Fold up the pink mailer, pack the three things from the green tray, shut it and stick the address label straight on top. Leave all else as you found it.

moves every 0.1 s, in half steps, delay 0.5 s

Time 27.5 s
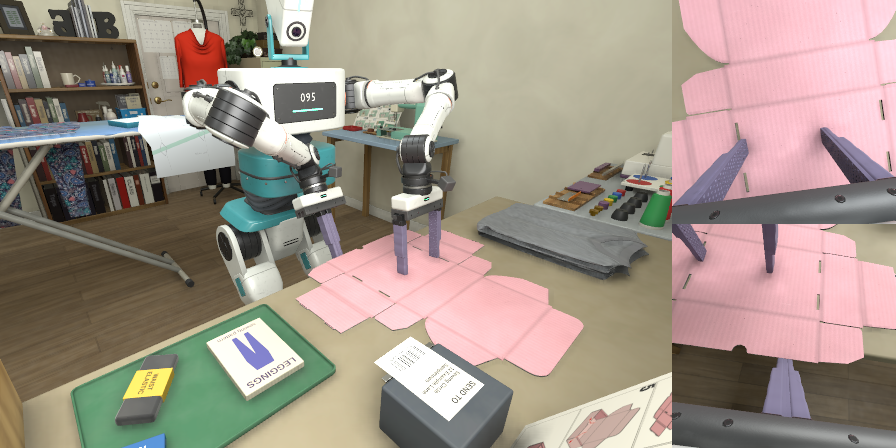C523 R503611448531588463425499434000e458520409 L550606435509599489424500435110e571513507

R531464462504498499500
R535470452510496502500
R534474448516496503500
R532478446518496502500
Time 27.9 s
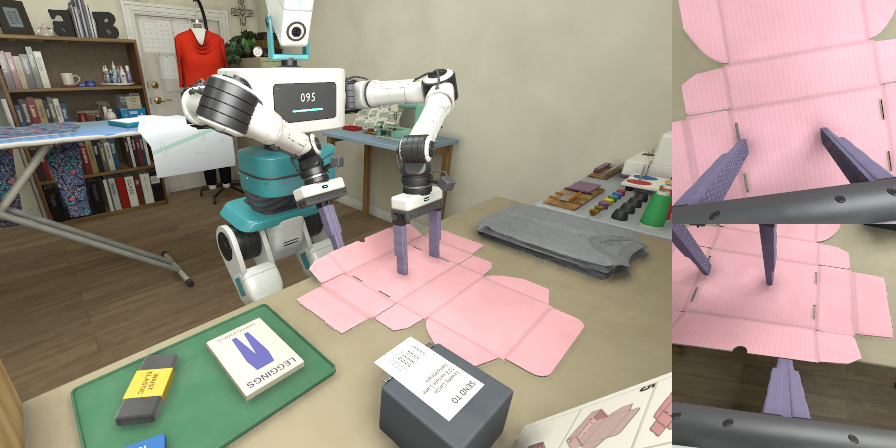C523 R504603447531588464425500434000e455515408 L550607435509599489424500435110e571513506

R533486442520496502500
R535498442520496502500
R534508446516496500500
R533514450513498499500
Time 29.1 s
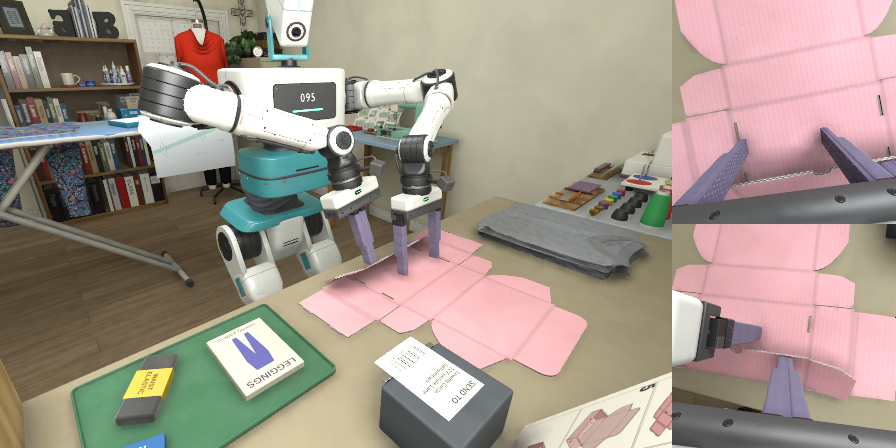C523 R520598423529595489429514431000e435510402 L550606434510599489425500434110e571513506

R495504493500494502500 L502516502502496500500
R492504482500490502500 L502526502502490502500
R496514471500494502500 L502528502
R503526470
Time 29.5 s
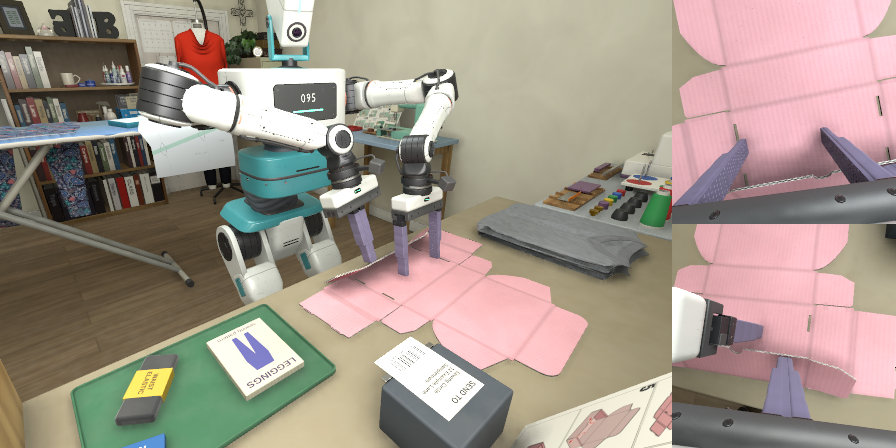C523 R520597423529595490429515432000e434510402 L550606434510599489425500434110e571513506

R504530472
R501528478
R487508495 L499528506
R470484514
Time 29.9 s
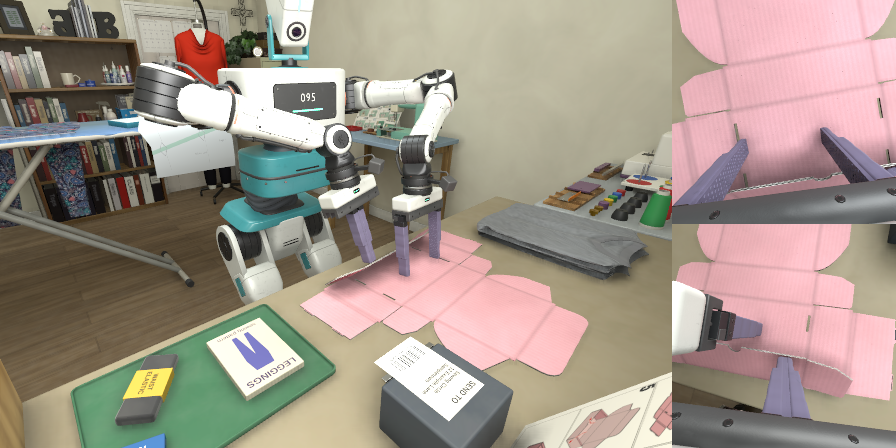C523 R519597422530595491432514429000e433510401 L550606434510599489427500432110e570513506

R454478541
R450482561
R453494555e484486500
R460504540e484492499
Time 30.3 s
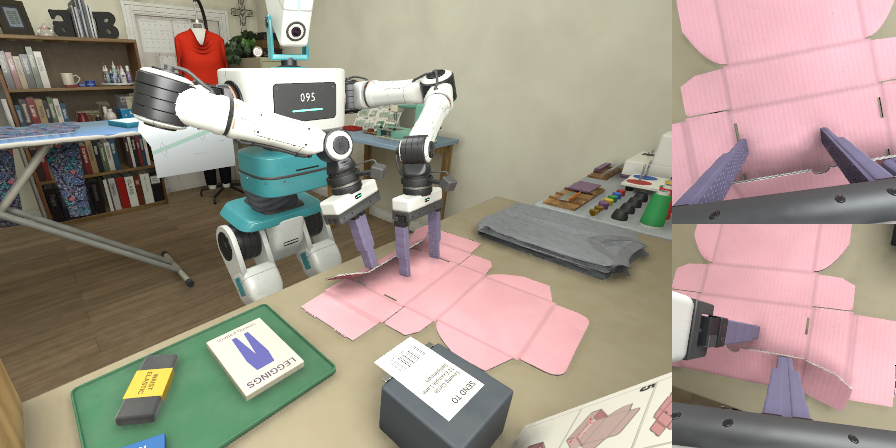C523 R520598420531595492433516427000e432512401 L550606433510599489428500431110e570513505

R477506522e494496501
Re498500500
hold
L499528506
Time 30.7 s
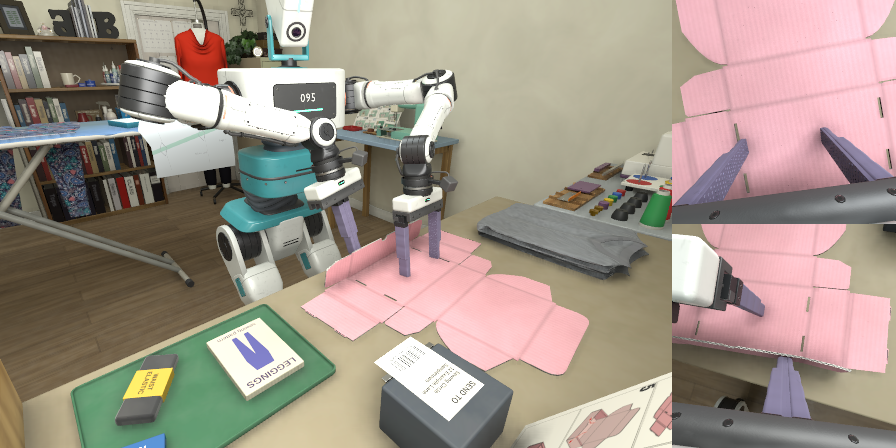C523 R510594429530595491432514428000e428509401 L550606433510599489428500431110e570513505

hold
hold
R500504498
hold
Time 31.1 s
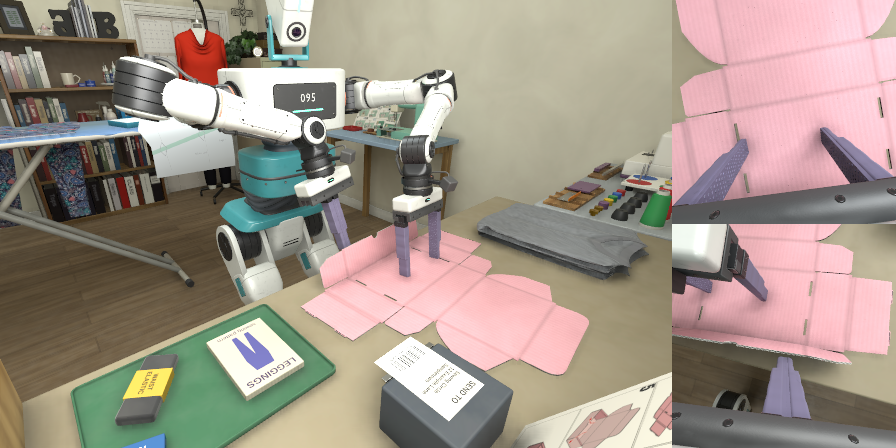C523 R506595433529595491432514428000e426508401 L550606433510599489428500431110e570513505

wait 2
R484512490508510508500
R465522480517520516500
R458526475520524519500
R458526475520524519500
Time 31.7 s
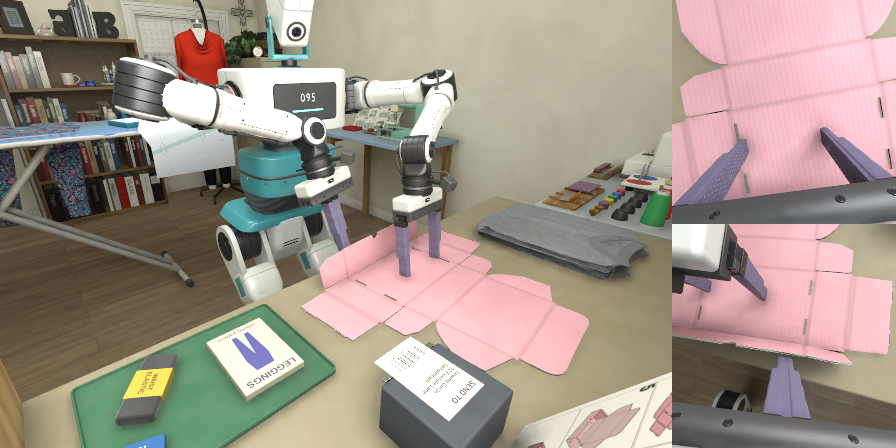C523 R506595433529595491432514428000e426508401 L550606433510599489428500431110e570513505

R460526477520522519500
R463524473520520519500
R484514453512514511500
R507506432
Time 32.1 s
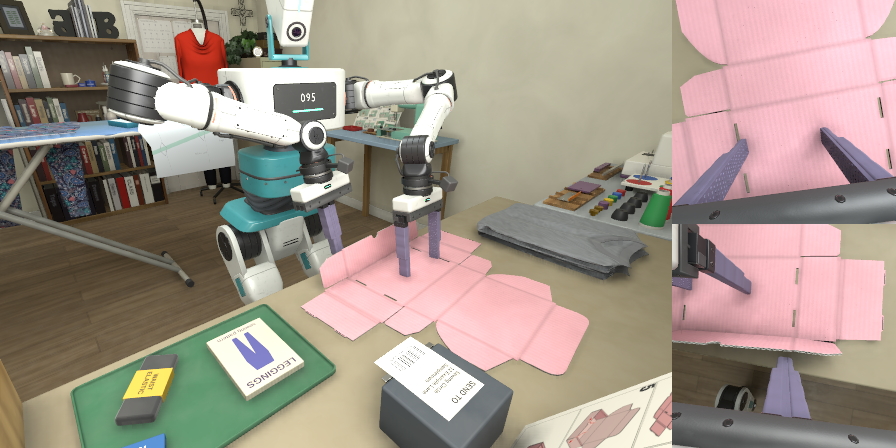C523 R502597431523597495426514434000e424509401 L550606433510599489428500431110e570513505

R529502433e516498500
R547502445502500500500
R562502462505500495500
R570502481508498490500
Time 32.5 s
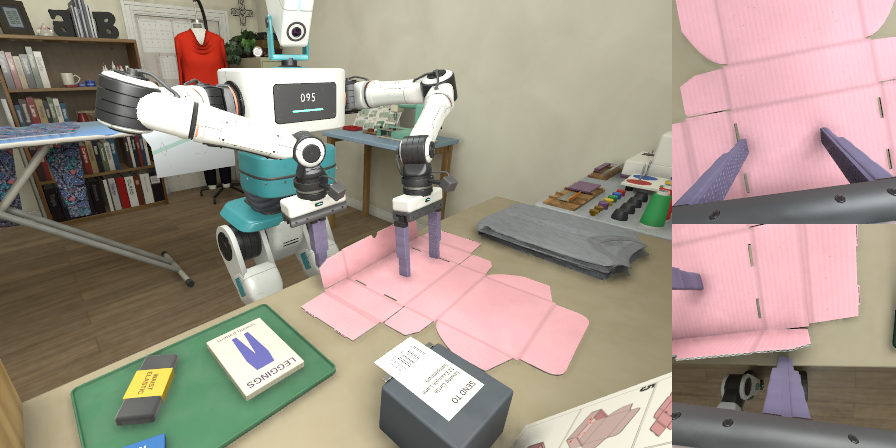C523 R492603425508599509413512451000e418512400 L550606433510599489428500431110e570513505

R570502499509494488500
R565502512509490488500
R554502526507488485500
R546502535507488485500
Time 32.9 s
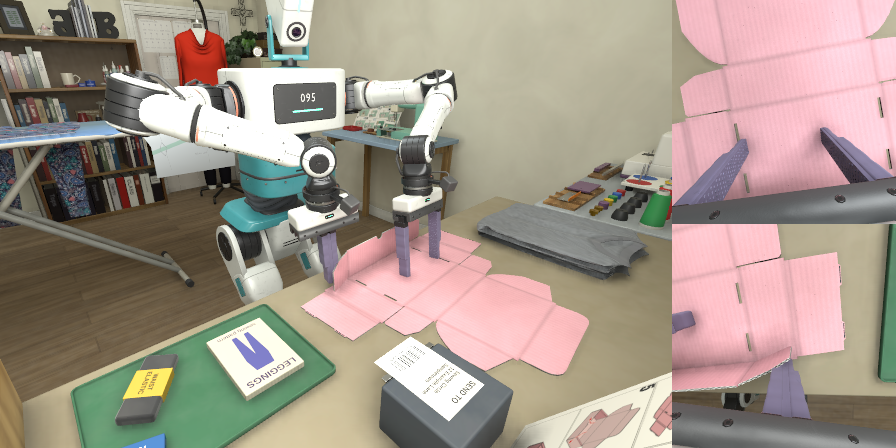C523 R500603412508599511413512453000e422513400 L550606433510599489428500431110e570513505

R534502542507490487500
R523502546506492489500e502502500
R511502545504492491500
R501502541503492495500
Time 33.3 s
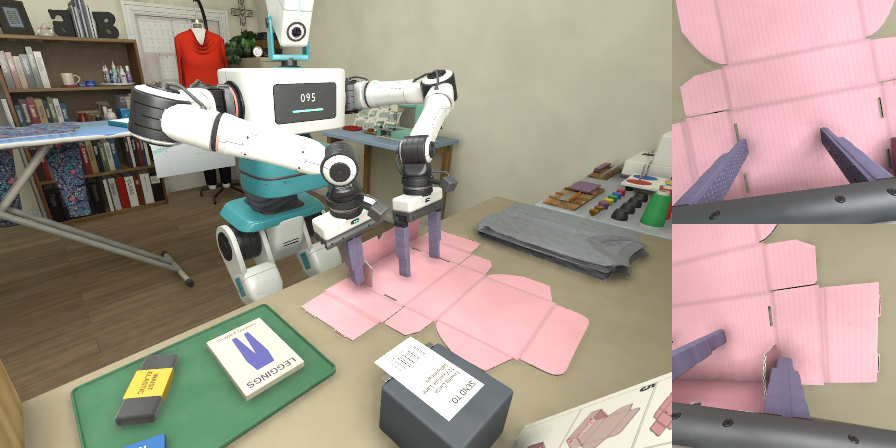C523 R514603413516597518417523449000e430517400 L550606433510599489428500431110e570513505

R495504534500494498500
R494500519498494500500
R502482482496494499500
R509460451494494501500
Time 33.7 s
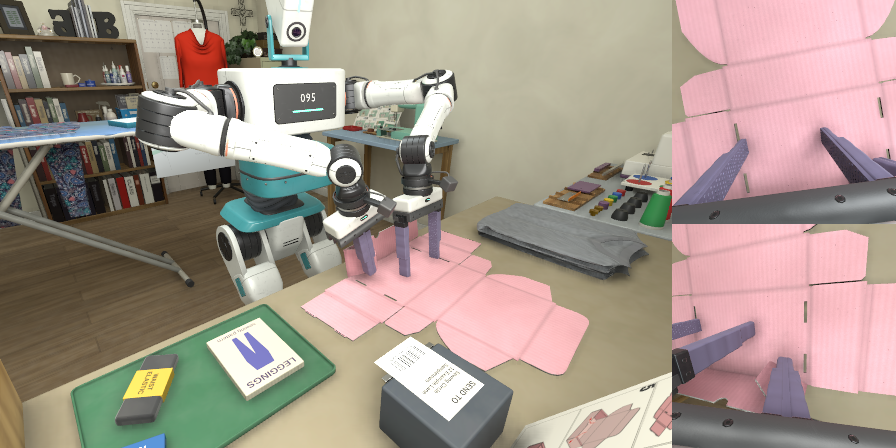C523 R520603421523594524423532445000e432520401 L550606433510599489428500431110e570513505

R511434461485488503500
R511420486479484504500 L499520506502498502500
R513444487478490505500 L498476510501494504500
R514478474480498508500 L496426520502488509460
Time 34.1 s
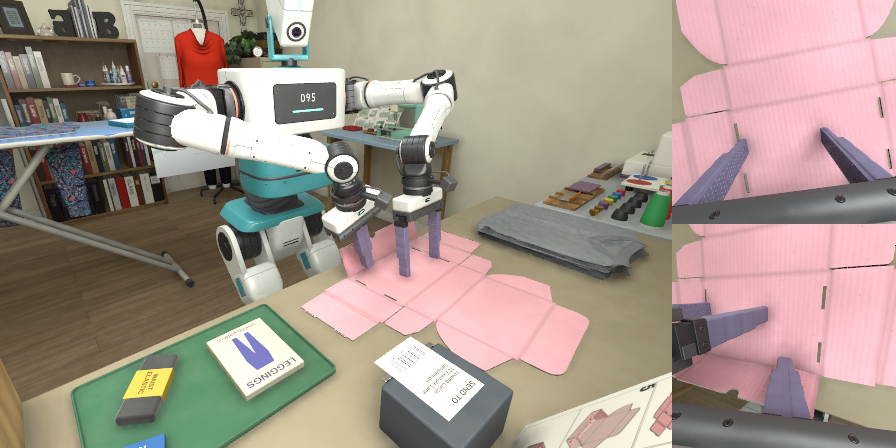C523 R519602428524594525428534440000e432519400 L550606433510599489428500431110e570513505

R515492470482500508500 L495392532500484510460
R518496473482502508540 L488400553500484510460
R536514487479502510540e565482522 L480440582502486511500e533456567
R552532505479502510540 L474476609502488511460
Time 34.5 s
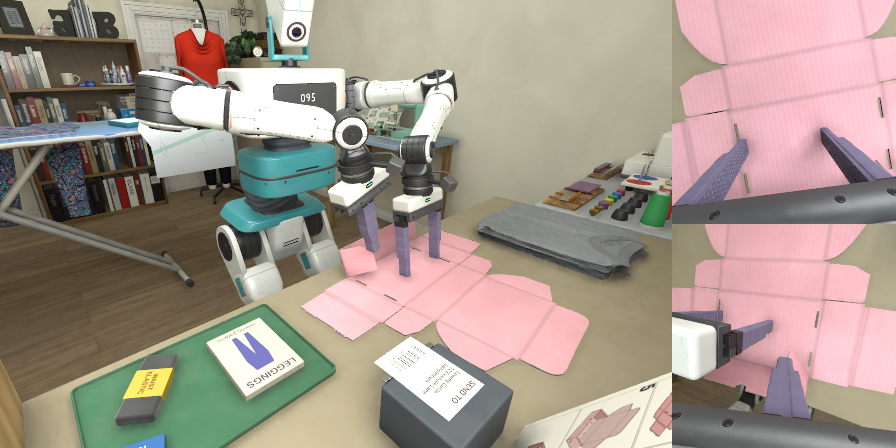C523 R521588421521597515433526430000e433512401 L550606434509599490428500430110e570513505

R550550513484502509540 L471492621502488509460
R536564514491502504540 L472500619504486509460
R521572509496500501540 L479520606504486511460
R511572506498500500540 L489546590504486511460e524522567
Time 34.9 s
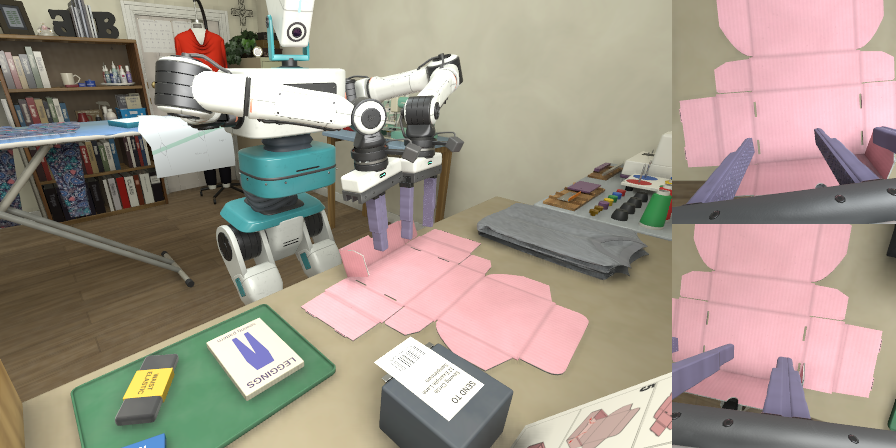C523 R525586416515599501431511428000e440507404 L548586443504599490437495423081e575503514

R505552503498500500537 L504580554504486511473e518536539
R502532500 L516598520502488509500
R500526500 L513568505501492504500
R498536500 L506524501
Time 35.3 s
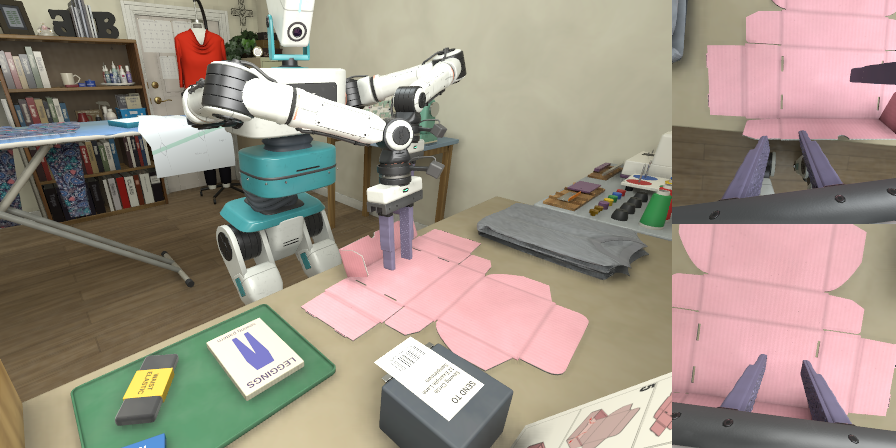C523 R535598418509599491430500428062e457509410 L542585468498600491445491417035e583499533

R498538500 L502504498
hold
hold
hold
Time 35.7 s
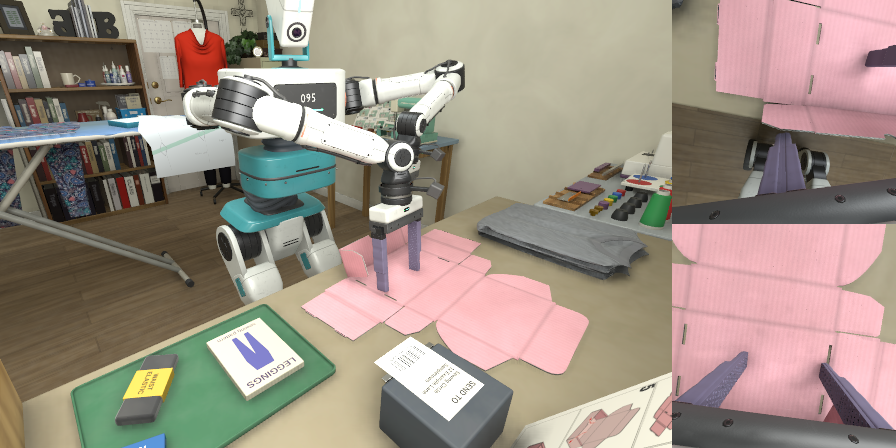C523 R536607419509599490430500428108e460515411 L543601478492599492454489412000e587507542

hold
hold
L503502495
L506502493
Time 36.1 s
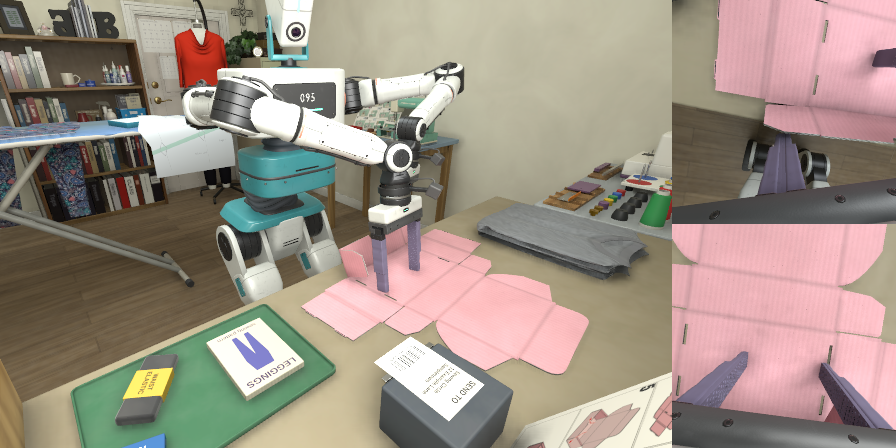C523 R536607419510599491430500428108e460515411 L543602478492599491454488412000e588509542

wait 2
R498536502500500500500 L532502495
R497534503 L561504491
L565504475500500502500
L555502457500500502500
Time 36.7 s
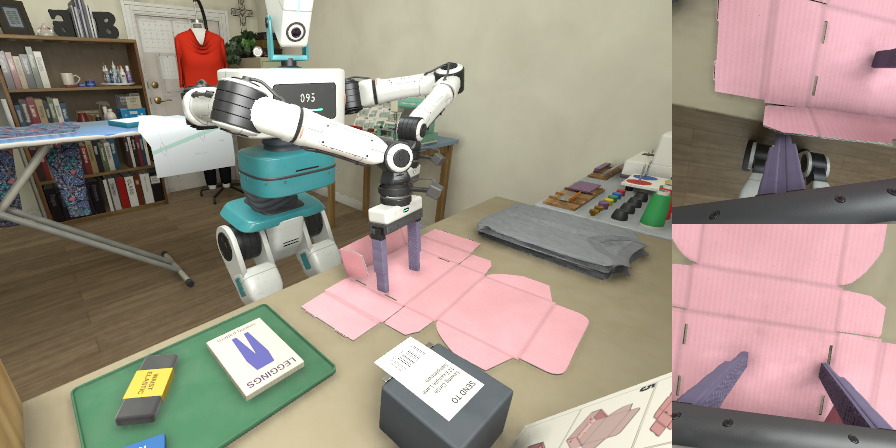C523 R536607419510599491430500428108e460516411 L544602478492599491454488412000e587509542

L538502439497500505500
L522502429490502510500
L503502429488506510500e496510472
L489502436486510509500
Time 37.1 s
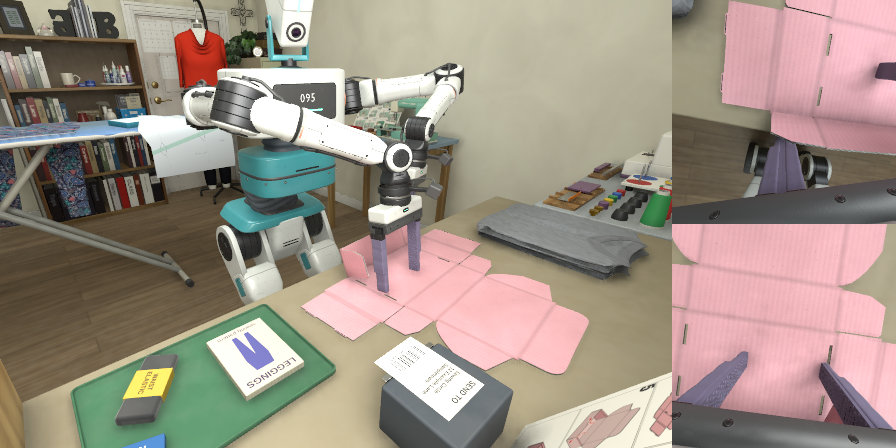C523 R536607419510599491430500428108e460515410 L550602477492599491454488412000e588509545

L475502445486510509500
L467504454486510507500
L459502464487510505500
L456502478489510506500
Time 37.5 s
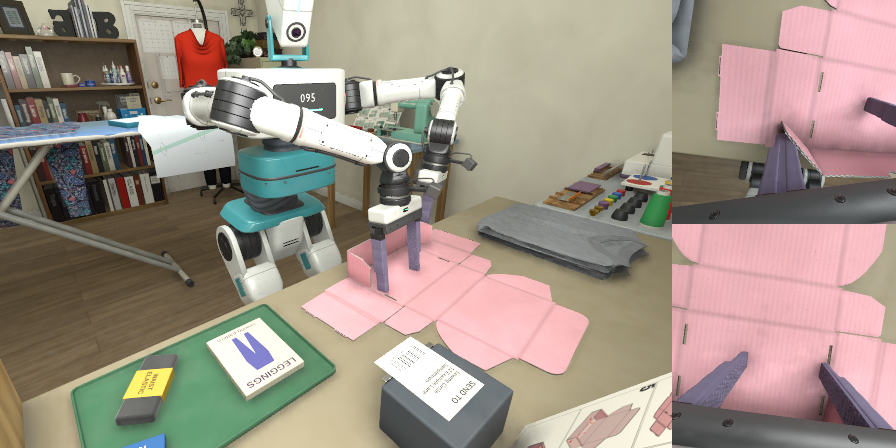C523 R536607419510599490430500428108e460515410 L558602465487598488454483413000e588513541

L455502488491508504500
L460504495495508503500
L467504503498506502500
L478498505498504500500
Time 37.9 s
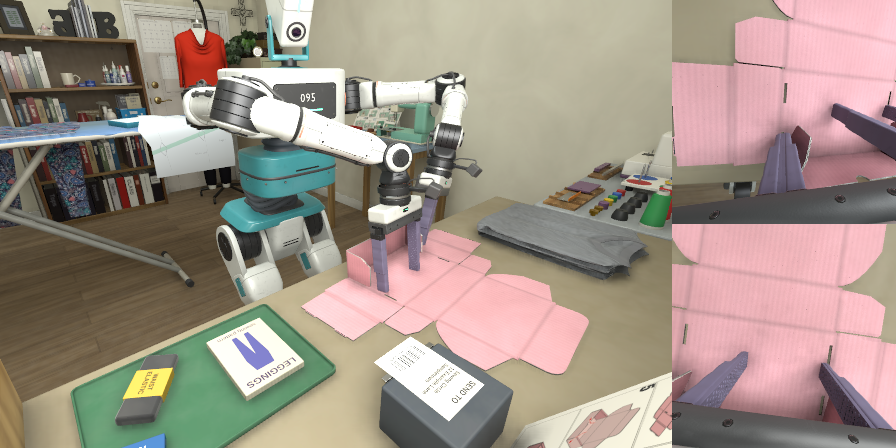C523 R536607419510599490430500428108e460515410 L553602453479596479449472419000e587516536

L518480502500502500500
L554456497e505480524
L551430499e504468528
L536418502500500500540e502464527
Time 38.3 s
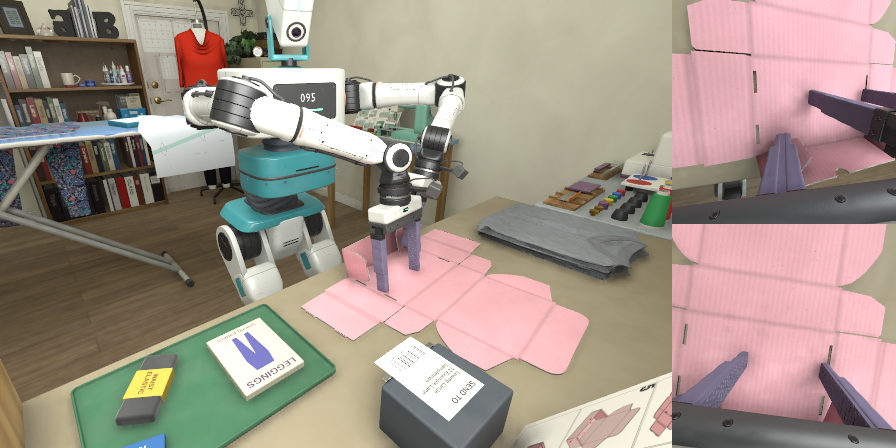C523 R536607419510599490430500428108e460515410 L544602451475594475444465425000e586517534

L558444498502502490540e499470514
L590482491504504480540
L600516481505504477540
L598540474503504476500
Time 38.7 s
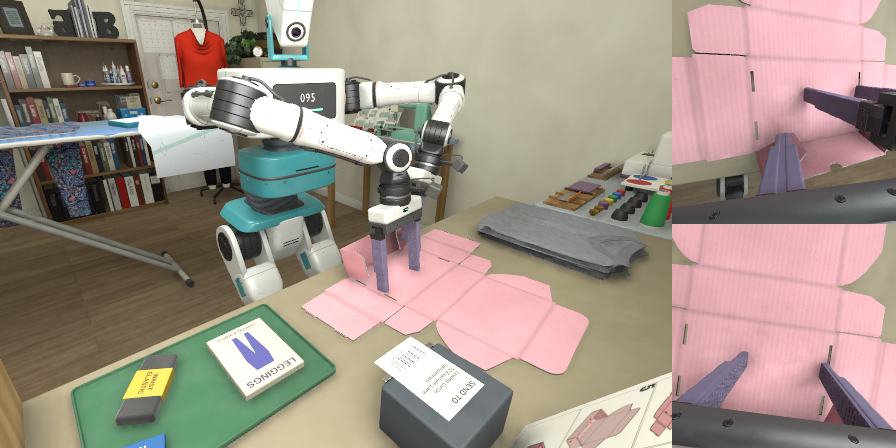C523 R536607419510599490430500428108e460515410 L546597451475593474443465426000e587515537

L592556471503504476500
L587564466504504474500
L582568463504502474500
L574564463503502478500
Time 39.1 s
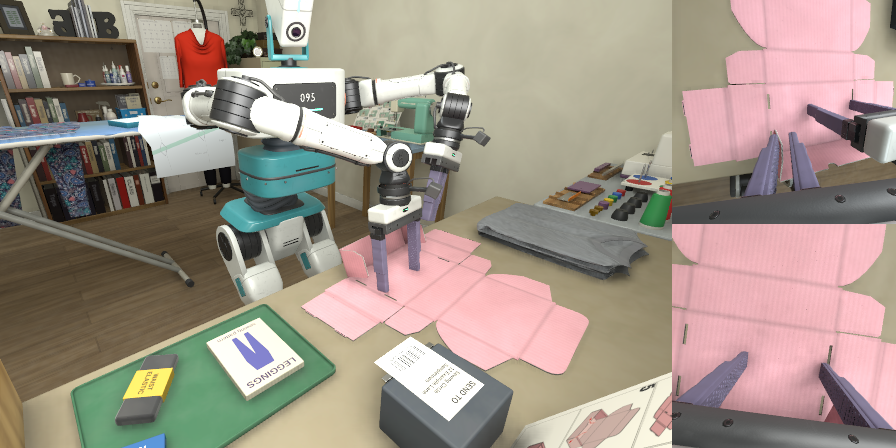C523 R536607419510599490430500428108e460515410 L556585452480595475440468426016e587509540

L546542477501502486500
L518518492
L505506497498500498500e498490498
Le500492502
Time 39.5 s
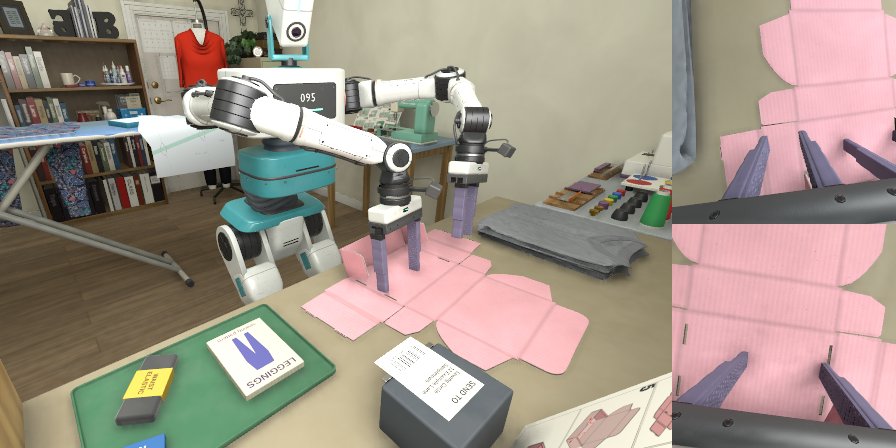C523 R536607419510599490430500428108e460515410 L579595446498598479433483428045e586512532

hold
hold
hold
hold
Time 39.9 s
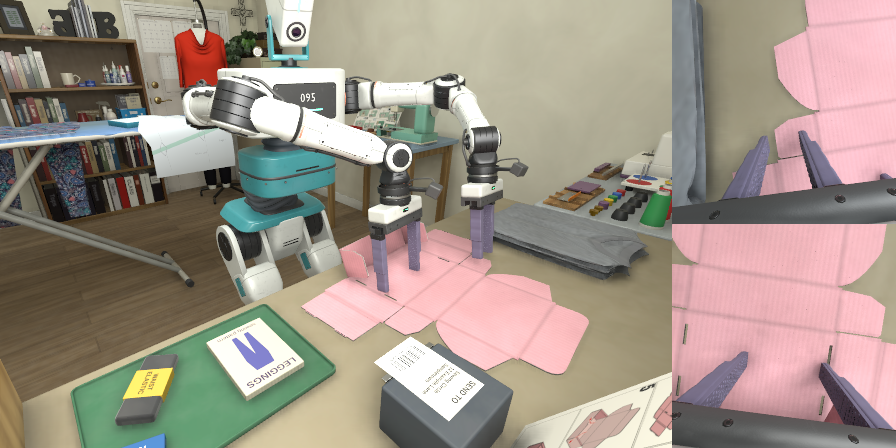C523 R536607419510599490430500428108e460515410 L589603441508598480430491429045e584516526

hold
L502506498
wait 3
L499514496
L497524495
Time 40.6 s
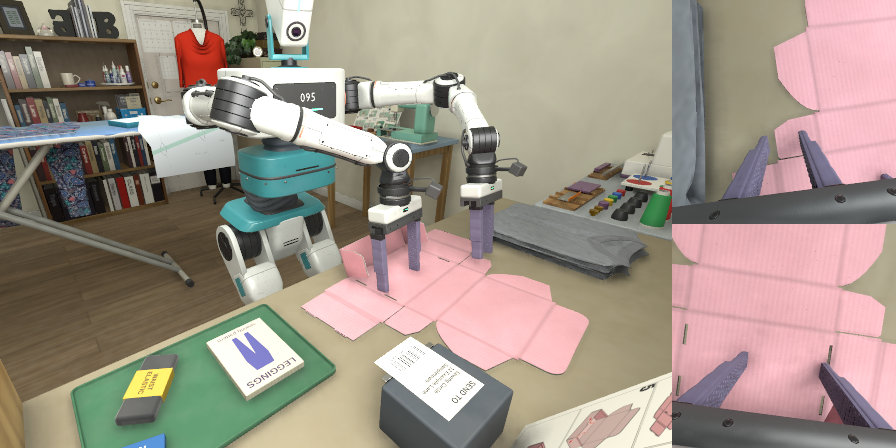C523 R536607419510599490430500428108e460515410 L589603441509597479430491429045e584515526

L499522496
L499516494
L494512489
L489512483
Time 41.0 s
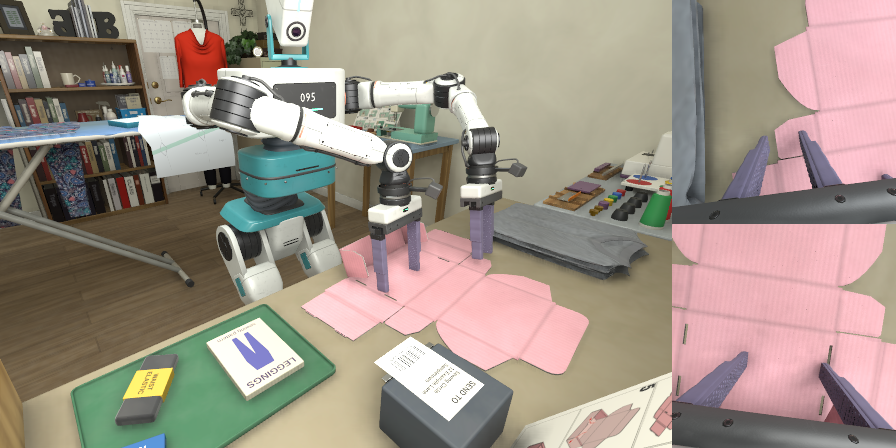C523 R536607419510599490430500428108e460515410 L589604441509597479430491429045e584515526

L487502483
L489492485
L496480491
L494472489
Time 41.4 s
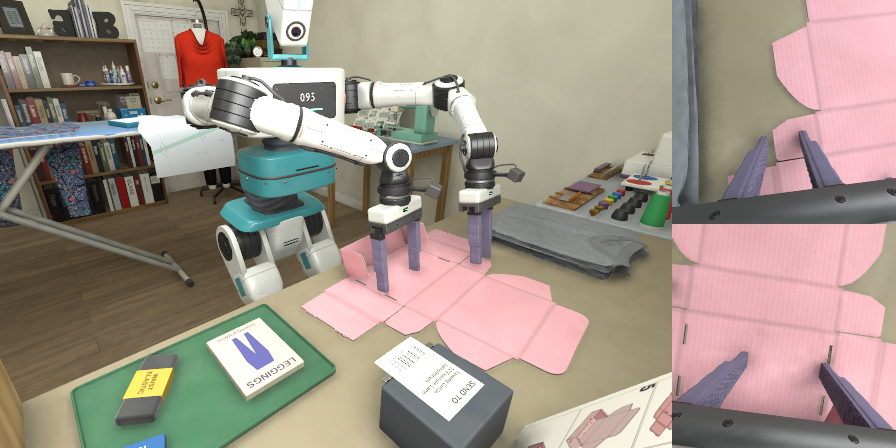C523 R536607419511599490430500428108e460515410 L589606441509598480431492428046e583517525

L489466483497500503500
L482462478495500505500
L476460470488502510500
L469462463482502517500
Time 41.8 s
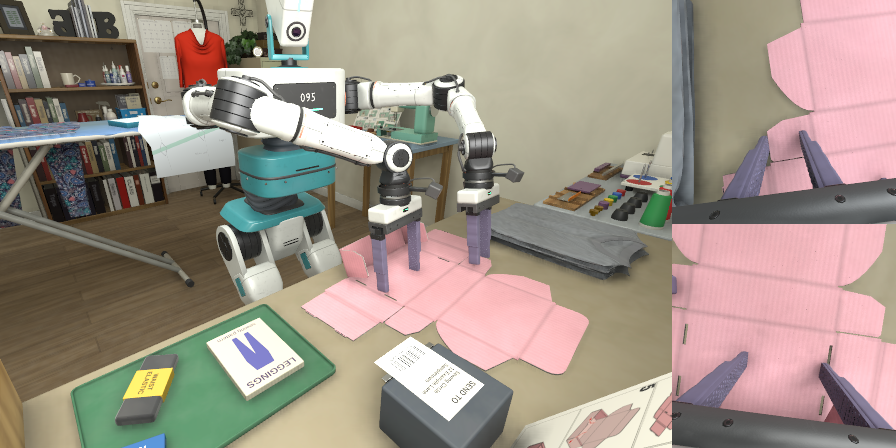C523 R536607419510599490430500428108e460515410 L587605439509598481430493428046e582516523

L462474457479500520500
L457490452479500520500
L456512449482502518500
L459532452486502515500
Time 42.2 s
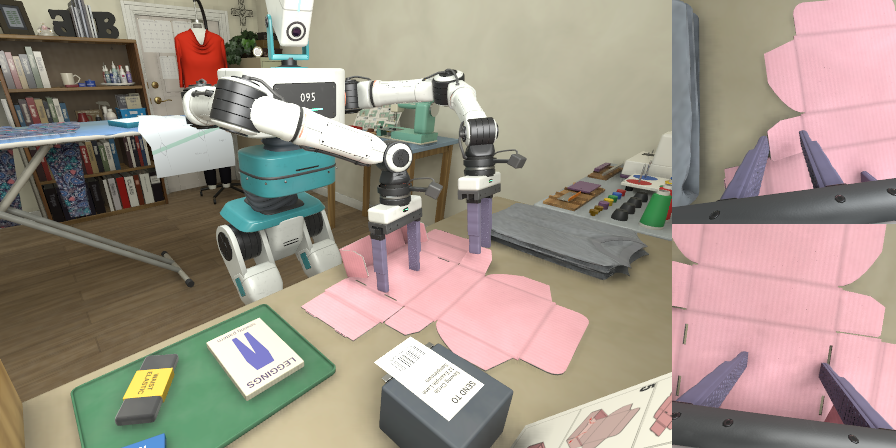C523 R536607419510599490430500428108e460515410 L585597437508597479431490428047e582513523

L467552462
L476562470
L476536468e487510477
L482530478
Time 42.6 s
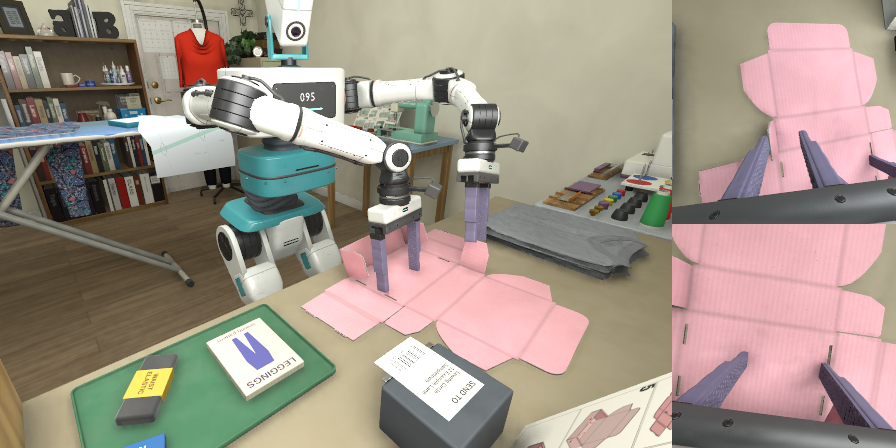C523 R536607419511599490430500428108e460515410 L578588429496594466433472431045e583513526

L489532483
L492532488
L495526493
L499516496
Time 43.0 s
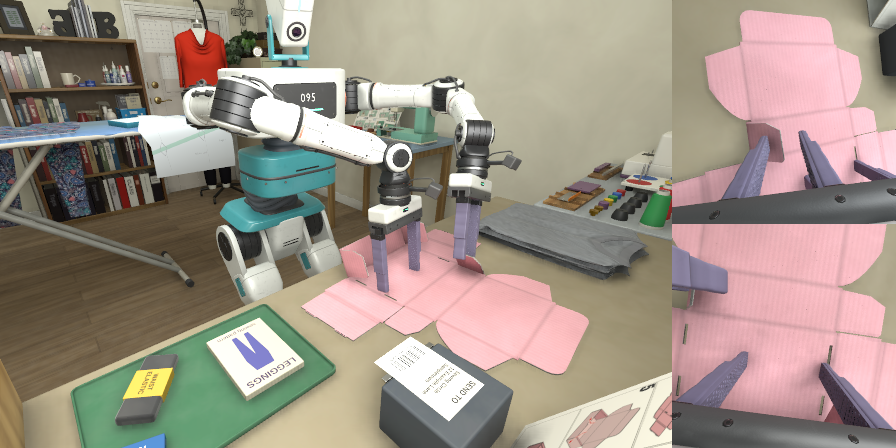C523 R536607419510599490430500428108e460515410 L570596421492592462434467433045e581518520

L505494503505500495500
L512474509512500490500
L523466517520500484500
L531470525525500479495
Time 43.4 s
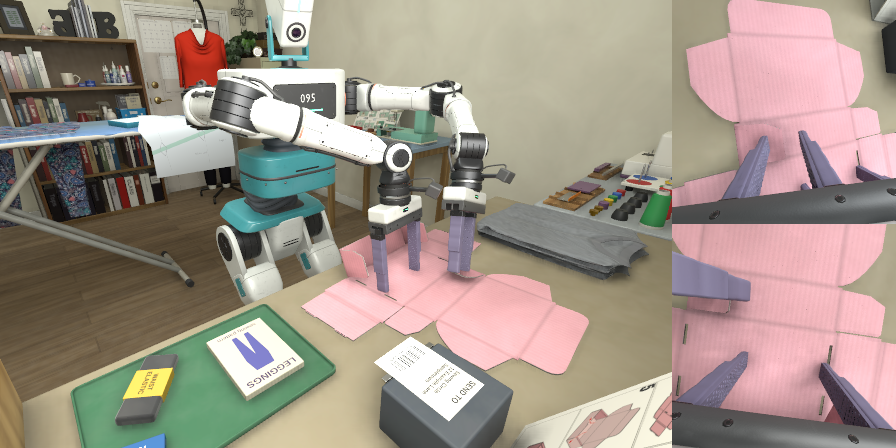C523 R536607419510599490430500428108e460515410 L567602419492592462434466433045e579520517

L542484524529500488500
L549498519531502501500
L549508519531502507500
L545508518531502507460
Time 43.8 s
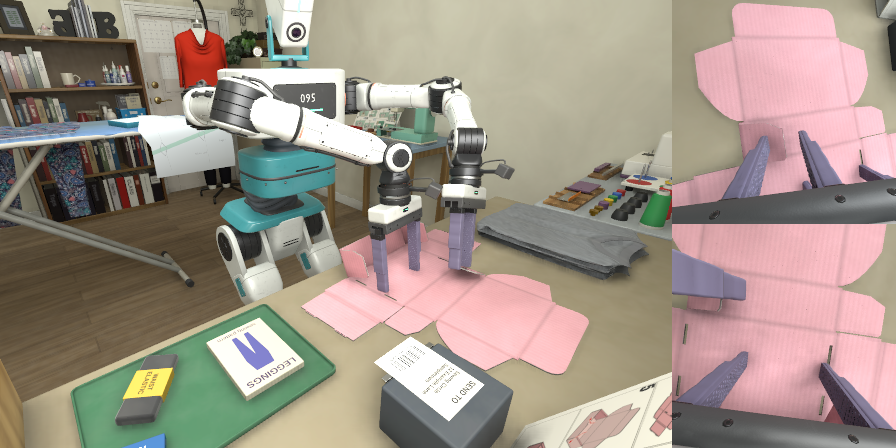C523 R536607419510599490430500428108e460515410 L569598420497594467432474431045e578518515

L526506510520502504500
L510506500
hold
hold
